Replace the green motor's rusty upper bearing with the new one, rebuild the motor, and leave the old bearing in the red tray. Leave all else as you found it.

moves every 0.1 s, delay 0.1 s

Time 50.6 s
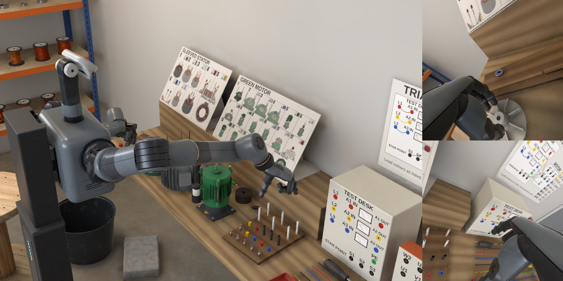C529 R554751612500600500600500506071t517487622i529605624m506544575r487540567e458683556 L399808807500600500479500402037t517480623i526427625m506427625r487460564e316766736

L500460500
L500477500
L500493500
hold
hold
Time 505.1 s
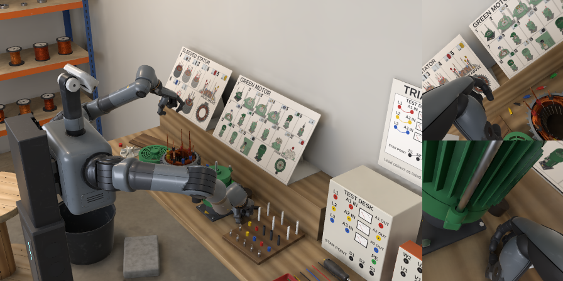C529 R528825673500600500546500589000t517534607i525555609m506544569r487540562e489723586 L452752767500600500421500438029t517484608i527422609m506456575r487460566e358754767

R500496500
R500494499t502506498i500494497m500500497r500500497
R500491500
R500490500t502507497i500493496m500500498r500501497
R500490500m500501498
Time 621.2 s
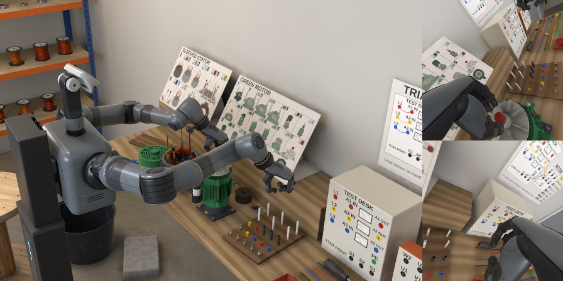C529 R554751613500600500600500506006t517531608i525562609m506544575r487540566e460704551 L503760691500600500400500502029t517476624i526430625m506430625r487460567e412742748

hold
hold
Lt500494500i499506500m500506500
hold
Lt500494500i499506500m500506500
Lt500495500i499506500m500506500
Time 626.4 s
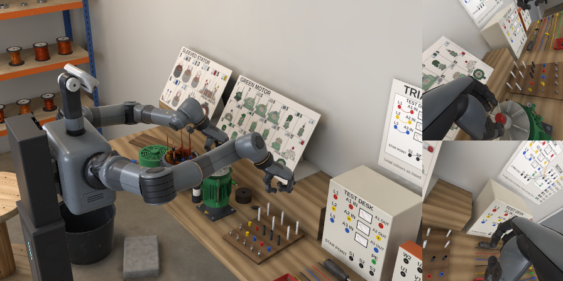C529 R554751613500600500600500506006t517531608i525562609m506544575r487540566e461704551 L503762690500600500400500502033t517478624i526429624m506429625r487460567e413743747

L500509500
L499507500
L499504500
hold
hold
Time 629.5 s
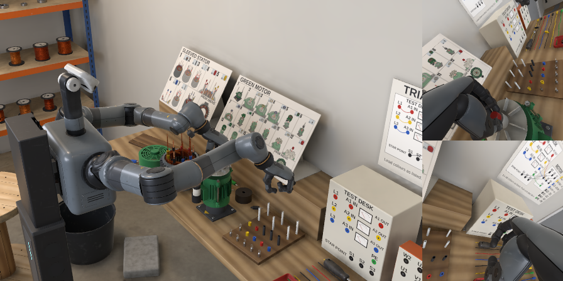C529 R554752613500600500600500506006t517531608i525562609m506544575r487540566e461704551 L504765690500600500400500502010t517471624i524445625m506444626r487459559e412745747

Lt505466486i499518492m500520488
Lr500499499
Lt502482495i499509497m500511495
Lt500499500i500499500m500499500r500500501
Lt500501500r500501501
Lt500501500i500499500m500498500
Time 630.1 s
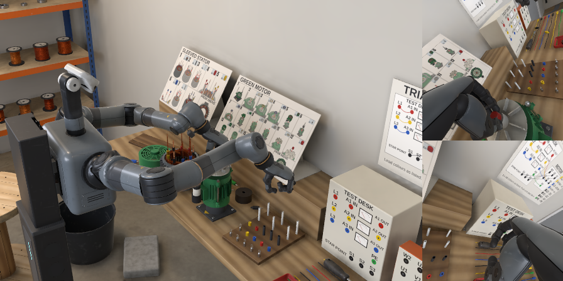C529 R554752613500600500600500506006t517531608i525562609m506544575r487540566e460704551 L504765690500600500400500502013t516473624i524443625m506444626r487458557e412745747

Lt500502500i500499500m500498500
Lt500502500i500497500m500497500
Lt501507499i501489499m500488499r500501503
Lt501512499i501484500m500484499r500501506
Lt500513500i502482500m500483499
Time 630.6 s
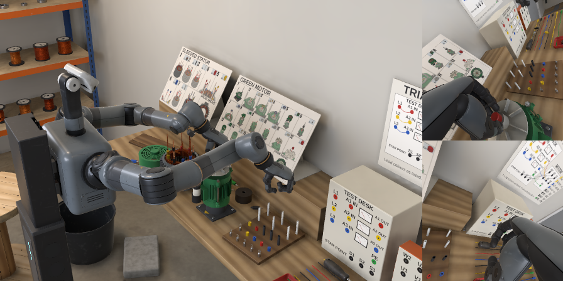C529 R554751613500600500600500506006t517531608i525562609m506544575r487540566e460704551 L504765690500600500400500502025t517478624i525437625m506436625r487460559e413745747

Lt500507500r500500505
Lt500501501r500500503
Lt500497500i500499500r500500503
hold
hold
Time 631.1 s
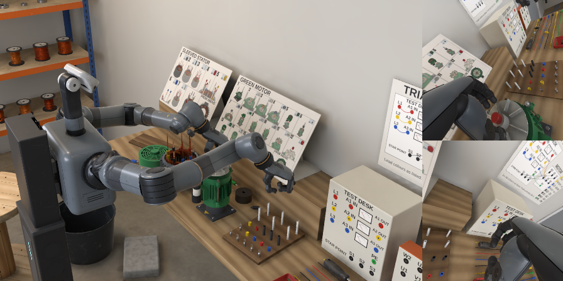C529 R554752613500600500600500506006t517531608i525562609m506544575r487540566e460704551 L504765690500600500400500502046t517485624i526422625m506422625r487460567e413745747

L499497500
L499492500
L500487500
L500484500e503489500
L495484508
L487485523
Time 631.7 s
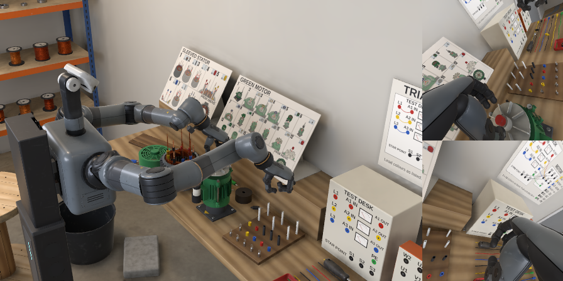C529 R554751613500600500600500506006t517531608i525562609m506544575r487540566e460704551 L503760690500600500400500503046t517485624i526422625m506422625r487460567e413742747

L479487536500499500500
L475489544500498500500
L473491546500498501500
L473492546500498501500
L474492545500498500500
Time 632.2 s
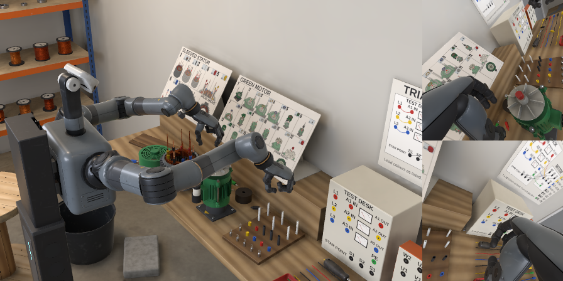C529 R554751613500600500600500506006t517531608i525562609m506544575r487540566e461704551 L493753708500600500400500500046t517485624i526422625m506422625r487460567e400741758

L474492545500498500500e462496519
L474491545500498501500
L473491546500498501500
L473492545500498500500
L472494545500498500500
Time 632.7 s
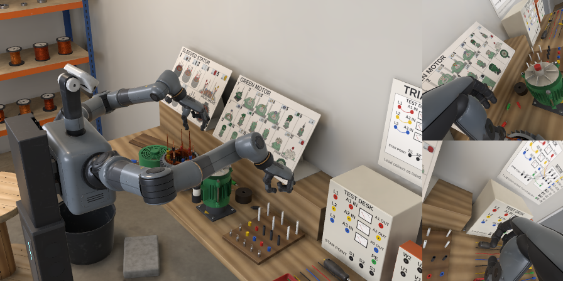C529 R554751613500600500600500506006t517531608i525562609m506544575r487540566e460704551 L477749735500600500400500496046t517485624i526422625m506422625r487460567e375740769

L470496544500498501500
L468500542500498501500
L468510537500498500500
L468524530500498500500
L470534523500498501500
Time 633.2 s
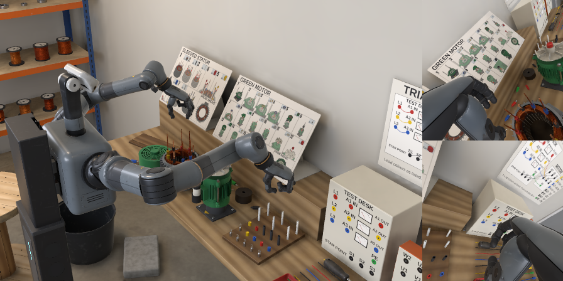C529 R554751613500600500600500506006t517531608i525562609m506544575r487540566e460704551 L461750757501600500400501493046t517485624i526422625m506422625r487460567e351739770

L473541518500498501500
L474544515500497500500
L474545514
L474545514501498500500
L474545514500498501500
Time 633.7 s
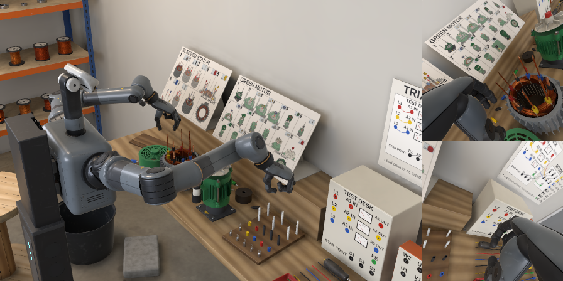C529 R554751613500600500600500506006t517531608i525562609m506544575r487540566e460704551 L446773766501600500401501489046t517485624i526422625m506422625r487460567e331740764

L474545514500498501500
L474545514500498500500
L480534510500498500500
L490516505
hold
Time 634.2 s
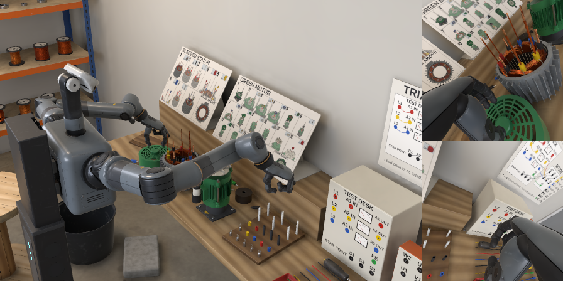C529 R553751613500600500600500506006t517531608i525562609m506544575r487540566e461704551 L434794773500600500401500485046t517485624i526422625m506422625r487460567e320744758

hold
hold
L501507501
L502514501
L502514501
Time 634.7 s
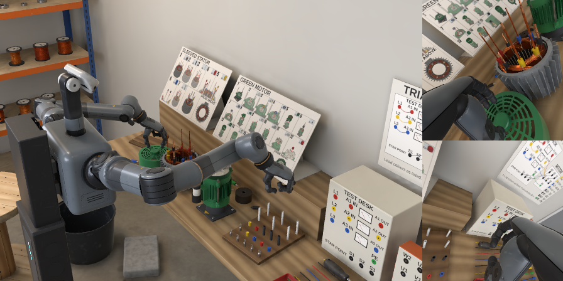C529 R554751613500600500600500506006t517531608i525562609m506544575r487540566e460704551 L434796773500600500401500485046t517485624i526422625m506422625r487460567e321745759

L501511500e501502500
L500510500
L500509500
L500506500
hold
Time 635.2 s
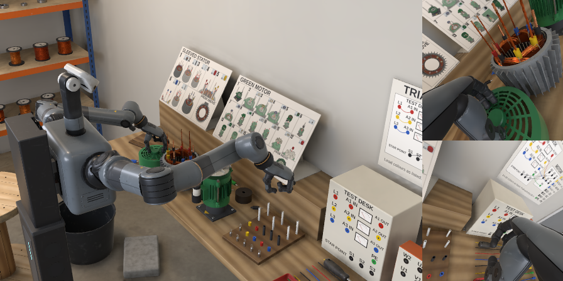C529 R553751613500600500600500506006t517531608i525562609m506544575r487540566e460704551 L435801773500600500401500485046t517485624i526423625m506423624r487460567e322747758

Li500499500
hold
Li500503500m500503500
Li500505500m500505500
hold
Li499506500m500505500
Li499506500m500505500
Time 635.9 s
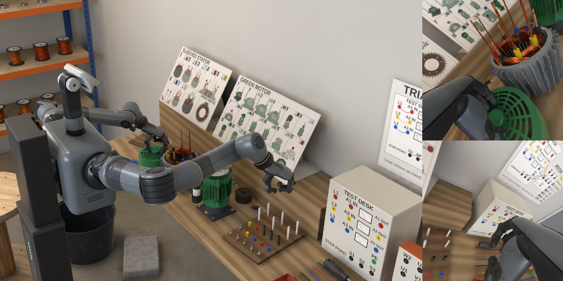C529 R554752613500600500600500506006t517531608i525562609m506544575r487540566e461704551 L435801773501600500401501485043t517485624i526425625m506428624r487460567e322747758

Li499506500m500505500
Li499507499m500505500
Li499508499m500505500
Li499508499m500505500
Lm500505500
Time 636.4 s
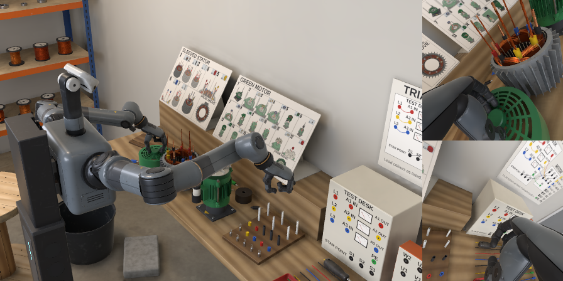C529 R554751613500600500600500506006t517531608i525562609m506544575r487540566e460704551 L435801773501600500401501485036t517485624i525431625m506435625r487460567e322747758

Li500505500m500505500
Li500505500m500502500
Li500505500m500500499
Li499506500
Lt501489499i500505499m500504499
Lt502471494i499513495m500513495r500500497
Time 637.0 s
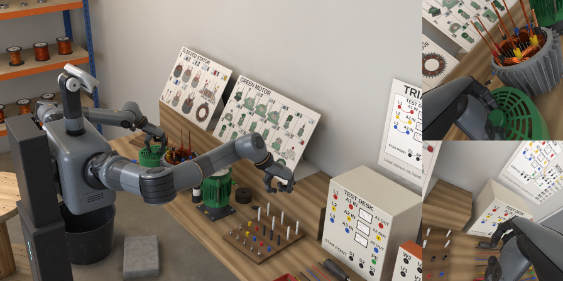C529 R554751613500600500600500506006t517531608i525562609m506544575r487540566e460704551 L435801773501600500401501485031t517485624i525437626m506438624r487460567e322747759

Lt504455485i498521491m500520491
Lt506452481i498523489m500521489r500500497
L499501500t506451480i498525489m500523488r500500497
L499496500r500500497
L499487500r500500497
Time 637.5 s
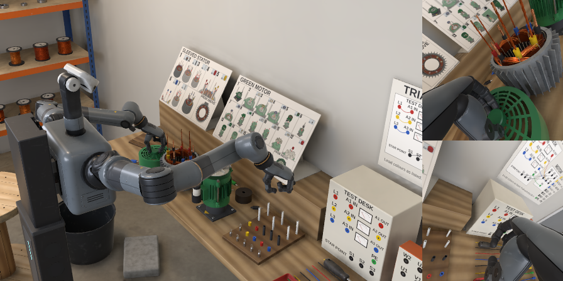C529 R554752613500600500600500506006t517531608i525562609m506544575r487540566e461704551 L435801773500600500401500485027t516481624i525438625m506439624r487460562e321746758

L500473500r500500497
L500462500500501500500
L501451500t507453480r500499497
L501446500500502500500
L500444500
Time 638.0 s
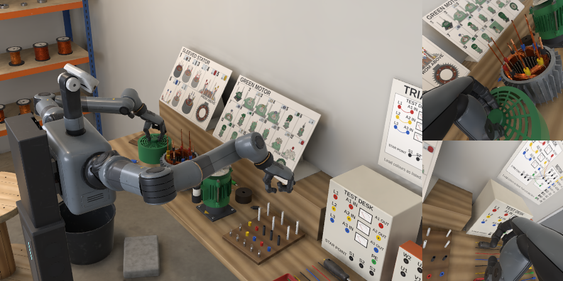C529 R554751613500600500600500506006t517531608i525562609m506544575r487540566e461704551 L435783773500600500401500486027t516481623i525438625m506439624r487459558e321739759

L500444500500502500500m500524487r500499499
L500444500
L501445500500502501500
L502445498
L504447496500502500500e510471503
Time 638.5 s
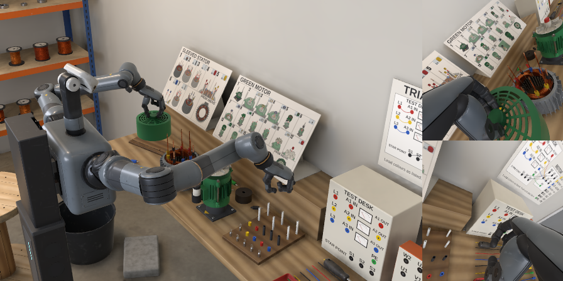C529 R554751613500600500600500506006t517531608i525562609m506544575r487540566e461704551 L435750773500600500401500490026t516481623i525438625m506439624r487458557e325728762

L508461490e508467500
L512475485500501500500
L514482483500501500500e509468497
L518486480e518495507
L526492470500501500500
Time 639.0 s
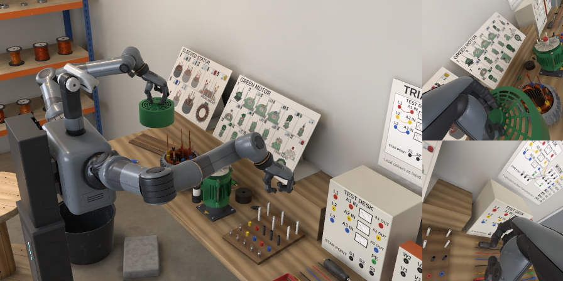C529 R554752613500600500600500506006t517531608i525562609m506544575r487540566e461704551 L441736765500600500400500492026t516481623i525438625m506439624r487458557e331715763

L534497460500502500500
L537498456500503499500
L536498455
L535498455500502499500
L535499456500502500500
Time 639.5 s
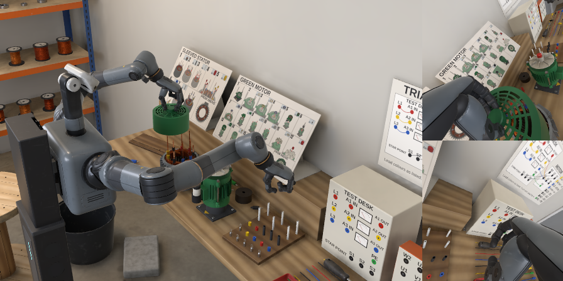C529 R554751613500600500600500506006t517531608i525562609m506544575r487540566e460704551 L460736742500600500400500496026t516481623i525438625m506439624r487458557e359726771

L534499458500502500500
L535499458
L535499458500501499500
L535500457500502499500
L534500457500502499500
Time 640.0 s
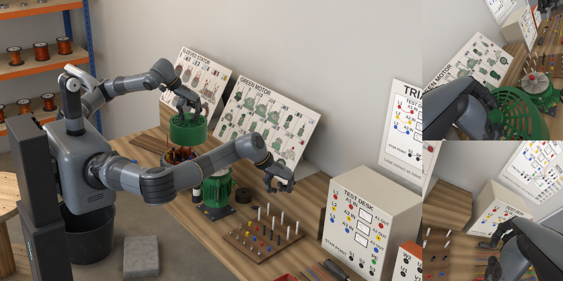C529 R554751613500600500600500506006t517531608i525562609m506544575r487540566e460704551 L479736720499600500400499499026t516481623i525438625m506439624r487458557e387727766

L534499458500502499500e542493480
L534499458e540490477
L535499458500502499500
L535499458
L531502463499501499500
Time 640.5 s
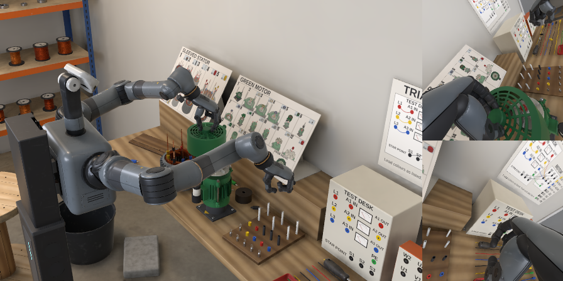C529 R554751613500600500600500506006t517531608i525562609m506544575r487540566e461704551 L498736697500600501400500502026t516481623i525438625m506439624r487458557e409723752

L521509475499501499500
L510512489
L503508498
hold
hold
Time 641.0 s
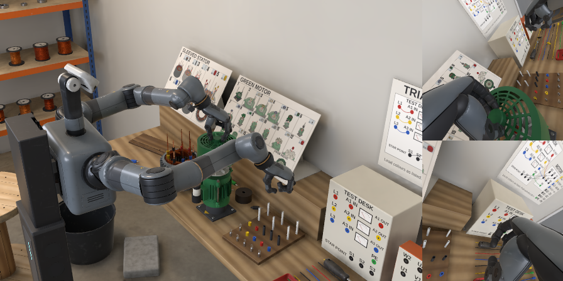C529 R554751613500600500600500506006t517531608i525562609m506544575r487540566e460704551 L504740690500600500400500503026t516481623i525438625m506439624r487458557e415724747

hold
hold
hold
L499499501
hold
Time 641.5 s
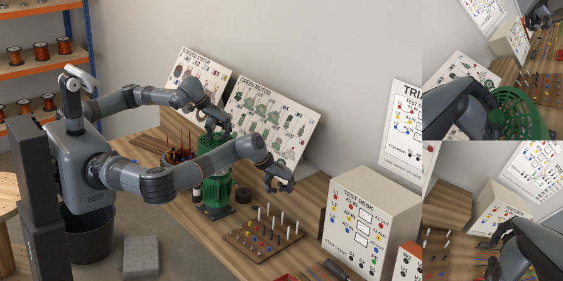C529 R554752613500600500600500506006t517531608i525562609m506544575r487540566e461704551 L504740690500600500400500503026t516481623i525438625m506439624r487458557e415724747

L499499500
hold
hold
L499506500
L499513499
L499519499
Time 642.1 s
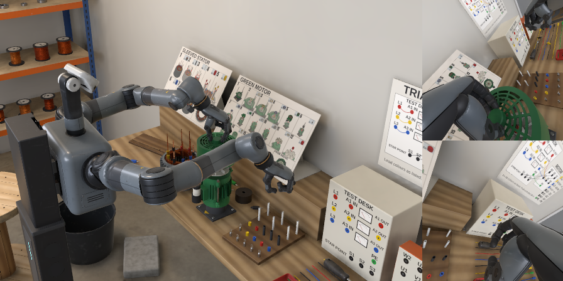C529 R554751613500600500600500506006t517531608i525562609m506544575r487540566e460704551 L504742690500600500400500502026t516481623i525438625m506439624r487458557e414726748

L499522499
L500524500
L500523500
L499516500
L499509500
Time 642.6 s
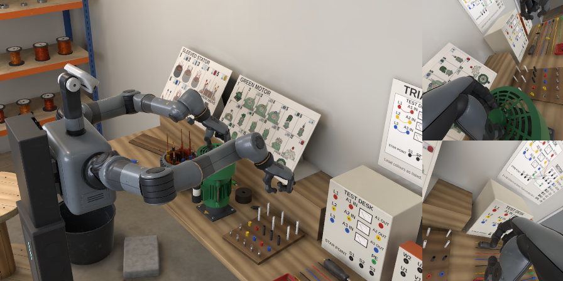C529 R554752613500600500600500506006t517531608i525562609m506544575r487540566e460704551 L503754689500600500400500503026t516481623i525438625m506439624r487458557e413732749

L500505500
L500506500
L500506500
L499506500
L499507500
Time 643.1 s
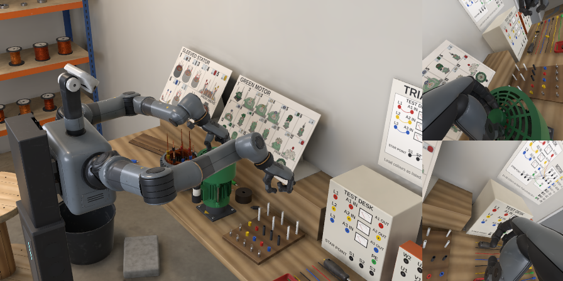C529 R554752613500600500600500506006t517531608i525562609m506544575r487540566e460704551 L504757689500600500400500503026t516481623i525438625m506439624r487458557e413734749

L499507500
L500504500
hold
L499500500
hold
L499501500
L499504500500500501500e499498501
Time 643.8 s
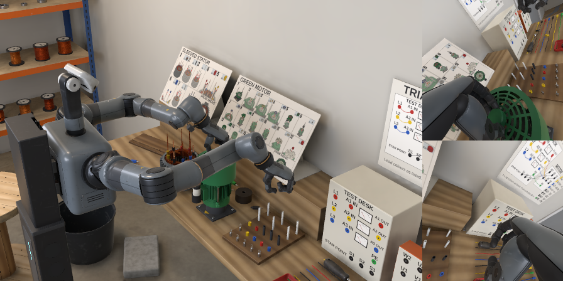C529 R554752613500600500600500506006t517531608i525562609m506544575r487540566e460704551 L504759689501600500400501503026t516481623i525438625m506439624r487458557e412735749

L499508500
L499511500t508453481m500525486r500499499
L499514500
L500517500
L500518501t506452480m500523488
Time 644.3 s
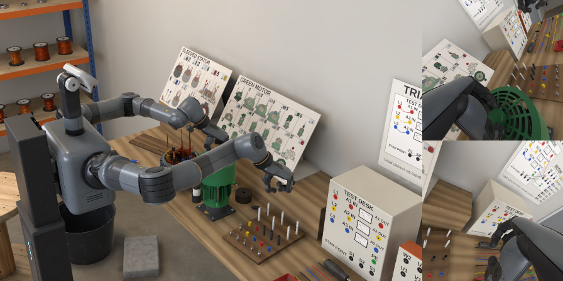C529 R553751613500600500600500506006t517531608i525562609m506544575r487540566e461703551 L504760689502600500400502503026t517481623i525438625m506439624r486457556e412734749

L499518500
L499517500
L499513500
L499508500
L499504500
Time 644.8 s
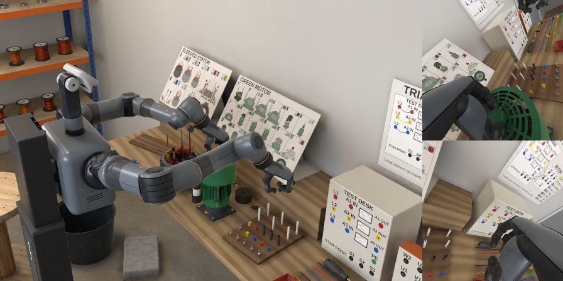C529 R553751613500600500600500506006t517531608i525562609m506544575r487540566e461704551 L504760689501600500400501503026t516481623i525438625m506439624r486457556e412734749

L499501500
L499500500
hold
hold
L499499500
L499498500
L499497500
L499496500
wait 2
Lt502474494i499513496m500512495
Lt500499500i500501500m500501500
Lt500501500i500499500m500499500
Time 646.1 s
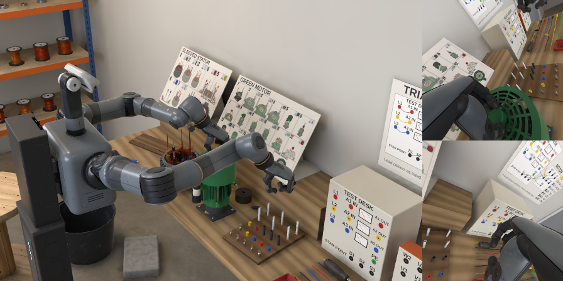C529 R554752613500600500600500506006t517531608i525562609m506544575r487540566e460703551 L504759689500600500400500503027t516482624i525437625m506439625r486457556e412734749

Lt500501500i500499500m500499500
Lt500501499i500498499m500498499
Lt500502499i500498499m500498499
Lt500504500i501490499m500489499r500501504
Lt500506500i501487500m500486500r500503506
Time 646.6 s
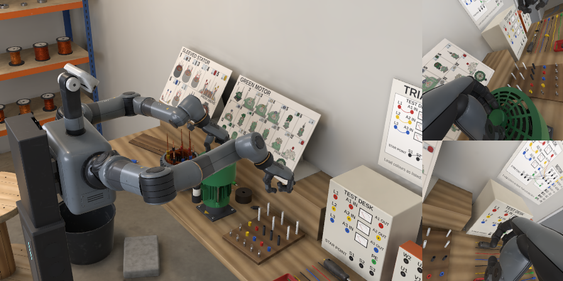C529 R554751613500600500600500506006t517531608i525562609m506544575r487540566e461703551 L503758689500600500400500503034t516484623i525434625m506435625r486457556e413734749

Lt501502500r500502507
Lt501498500r500501506
Li500499500m500499500r500500505
hold
L500497500
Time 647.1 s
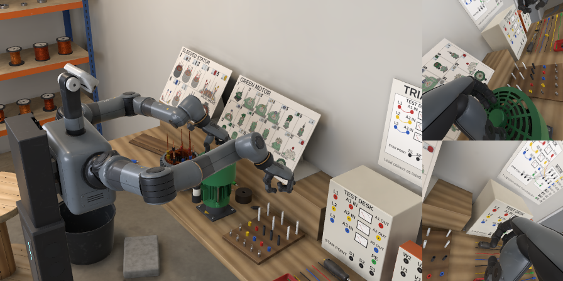C529 R554751613500600500600500506006t517531608i525562609m506544575r487540566e461703551 L503759689500600500400500503047t517485623i526422625m506422625r487460566e413734749

L500491500
L500486500
L499483500
L493486509500498500500
L483490525500494500500
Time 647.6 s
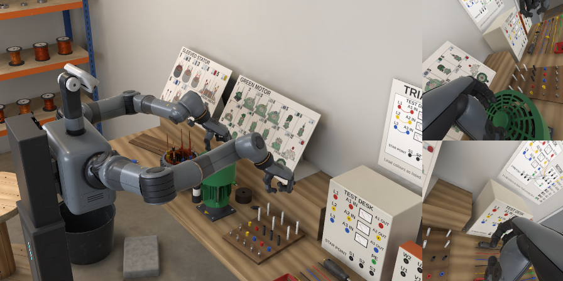C529 R554752613500600500600500506006t517531608i525562609m506544575r487540566e461703551 L503753690500600500400500502047t517485623i526422625m506422625r487460566e412731750

L474495539500490500500e471500525
L470498545500488500500e465501527
L469500547500488500500e463501525
L469501546500488501500e461500523
L469500545500488501500
